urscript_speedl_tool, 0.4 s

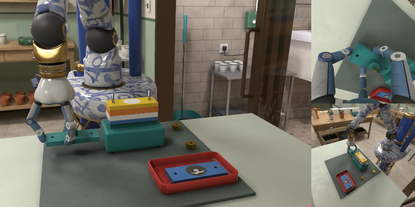R -233 310 710, 0 100 0, 96 0 29, 57, tips 0 -36 146, 31 17 146, -33 19 146. Base. Camera 365, 0 30 95, 100 -1 0

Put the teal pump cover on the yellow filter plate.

speedl(in_tool([0.000, 0.000, -0.034, 0.00, 0.00, 0.00]), a=5)
rq_move(179)
set_thumb([0.000, 0.000, 0.000])
set_index([0.000, 0.003, -0.001])
set_middle([0.001, 0.003, 0.000])
set_base([0.000, 0.000, 0.000])
